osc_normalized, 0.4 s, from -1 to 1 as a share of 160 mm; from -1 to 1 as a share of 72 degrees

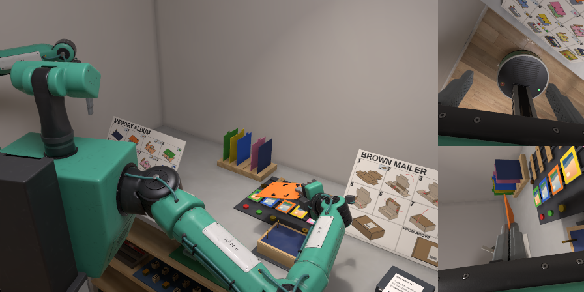R 387 -594 205, 84 48 -27, -13 -30 -95, 1. L 453 211 395, 0 0 -100, 0 -100 0, 110. Base. Camera -703 -574 893, 87 20 -44, 22 -98 0

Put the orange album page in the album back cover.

[-0.409, -0.179, -0.266, 0.038, -0.017, 0.001, 1.00, 0.000, 0.000, 0.000, 0.000, 0.000, 0.000, -1.00, 0.000, 0.000, 0.000]
